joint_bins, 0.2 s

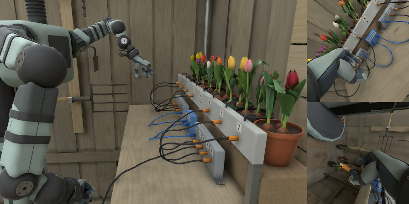R joints 85 35 -18 88 -67 -18 -164, 340 -295 749, 54 30 -79, -53 85 -4, 13, tips 14 22 90, 14 57 92, 6 37 62, -8 33 55. L joints 142 64 50 141 68 16 -19, 412 257 1039, 0 1 -100, -100 0 0, 13, tips 14 -22 91, 14 -57 92, 5 -37 63, -8 -34 56. Torso joints 775. Base. Camera 570 -791 1198, -10 96 -26, 99 10 -1

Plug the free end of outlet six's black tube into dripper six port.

126 130 132 134 129 141 126 42 128 128 128 128 128 128 128 128 128 128 128 128 128 128 128 128 128 128 128 41 128 128 128 128 128 128 128 128 128 128 128 128 128 128 128 128
